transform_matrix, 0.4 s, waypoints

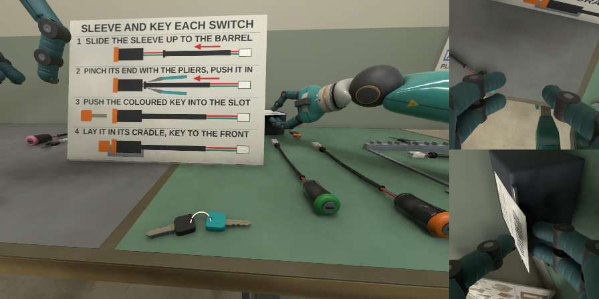R 683 -201 877, 85 42 -32, -34 -3 -94, 17, tips 0 -17 145, 12 16 147, -12 16 147. L 433 234 969, 0 0 -100, 0 -100 0, 34, tips 0 26 145, 12 -25 147, -12 -25 146. Base. Head -4 20. Camera 188 -6 944, 94 -6 -34, -7 -100 0
right matrix: 0.410 -0.336 0.848 0.683 -0.905 -0.033 0.424 -0.201 -0.114 -0.941 -0.318 0.877; gripper: 0.017; thumb: 0.000 -0.017 0.145; index: 0.012 0.016 0.147; middle: -0.012 0.016 0.147
left matrix: 1.000 0.005 0.001 0.433 0.005 -1.000 -0.002 0.234 0.001 0.002 -1.000 0.969; gripper: 0.034; thumb: 0.000 0.026 0.145; index: 0.012 -0.025 0.147; middle: -0.012 -0.025 0.146
base: 0.000 0.000 0.000
head: -0.068 0.350

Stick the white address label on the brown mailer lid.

right matrix: 0.409 -0.337 0.848 0.682 -0.905 -0.034 0.423 -0.201 -0.113 -0.941 -0.319 0.877; gripper: 0.002; thumb: 0.000 -0.009 0.145; index: 0.012 0.008 0.147; middle: -0.012 0.008 0.147
left matrix: 1.000 0.008 -0.003 0.433 0.008 -1.000 0.001 0.234 -0.003 -0.001 -1.000 0.970
